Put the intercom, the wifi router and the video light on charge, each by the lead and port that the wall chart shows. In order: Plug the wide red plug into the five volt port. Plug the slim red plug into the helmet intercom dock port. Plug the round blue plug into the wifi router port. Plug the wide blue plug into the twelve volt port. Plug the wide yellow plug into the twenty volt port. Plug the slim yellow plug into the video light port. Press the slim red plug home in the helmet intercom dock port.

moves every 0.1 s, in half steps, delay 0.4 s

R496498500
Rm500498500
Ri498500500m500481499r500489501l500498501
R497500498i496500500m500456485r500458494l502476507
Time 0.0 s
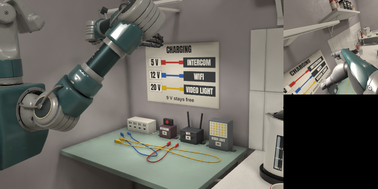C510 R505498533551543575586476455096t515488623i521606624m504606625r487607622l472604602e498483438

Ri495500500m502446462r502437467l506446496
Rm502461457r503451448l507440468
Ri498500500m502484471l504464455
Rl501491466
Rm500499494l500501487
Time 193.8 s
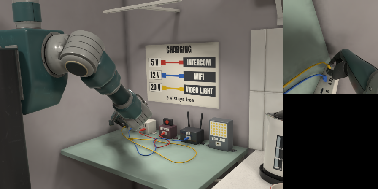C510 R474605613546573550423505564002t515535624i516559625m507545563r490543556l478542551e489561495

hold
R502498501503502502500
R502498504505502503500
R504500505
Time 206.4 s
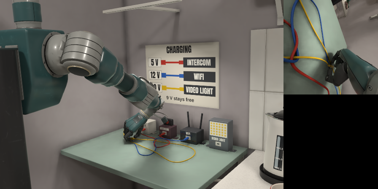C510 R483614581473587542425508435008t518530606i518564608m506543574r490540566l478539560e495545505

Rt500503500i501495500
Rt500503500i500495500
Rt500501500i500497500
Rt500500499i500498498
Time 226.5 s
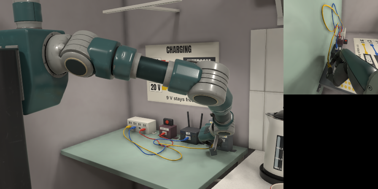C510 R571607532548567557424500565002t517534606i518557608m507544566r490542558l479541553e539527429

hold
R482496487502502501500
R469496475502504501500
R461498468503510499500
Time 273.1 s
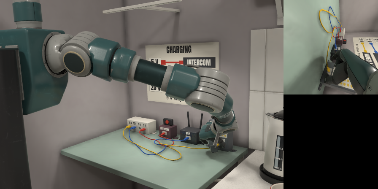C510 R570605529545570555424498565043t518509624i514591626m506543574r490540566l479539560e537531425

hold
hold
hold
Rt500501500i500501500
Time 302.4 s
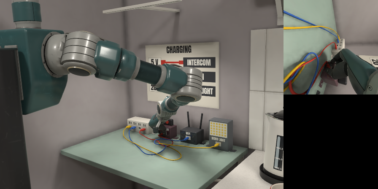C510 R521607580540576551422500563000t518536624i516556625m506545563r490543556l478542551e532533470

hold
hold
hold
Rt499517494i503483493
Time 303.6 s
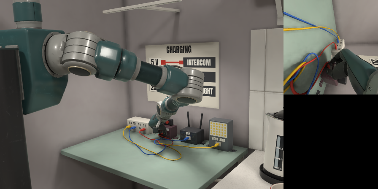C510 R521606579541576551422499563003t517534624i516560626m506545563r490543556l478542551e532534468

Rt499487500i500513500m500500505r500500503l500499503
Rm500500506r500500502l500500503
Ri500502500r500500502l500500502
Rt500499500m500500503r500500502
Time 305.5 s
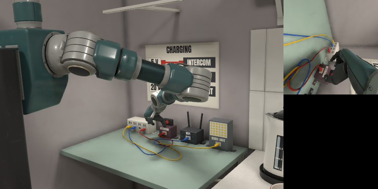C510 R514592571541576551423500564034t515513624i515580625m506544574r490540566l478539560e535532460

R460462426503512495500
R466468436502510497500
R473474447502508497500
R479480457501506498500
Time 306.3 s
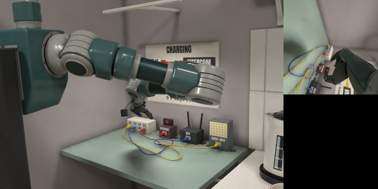C510 R499574540553570547433500574034t515513624i515580625m506544574r490540566l478539560e539529436

hold
R497500498
hold
hold
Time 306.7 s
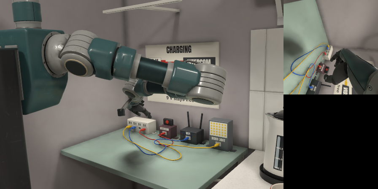C510 R498573537554570547434500575034t515513624i515580625m506544574r490540566l478539560e539528434

hold
hold
hold
hold
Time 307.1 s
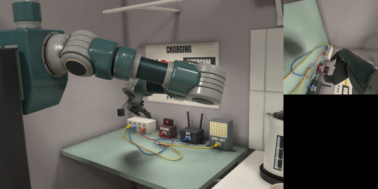C510 R498573537554570547434500575034t515513624i515580625m506544574r490540566l478539560e539528434

hold
hold
hold
hold
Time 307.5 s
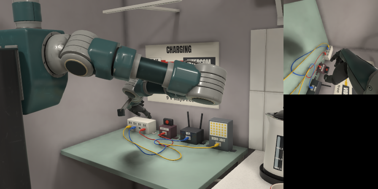C510 R498573537554570547434500575034t515513624i515580625m506544574r490540566l478539560e539528434

done
